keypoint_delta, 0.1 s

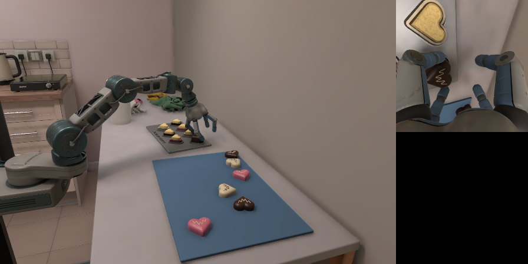R 40 452 1215, 39 90 19, 88 -31 -35, 87, tips 0 -58 157, 48 0 157, 0 48 157, -56 0 157. Base. Camera 517, 0 35 94, 100 -1 0

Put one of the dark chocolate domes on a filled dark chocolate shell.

R500500500489504505511497496t500493500i509500500m500510500r493500500 B500500500
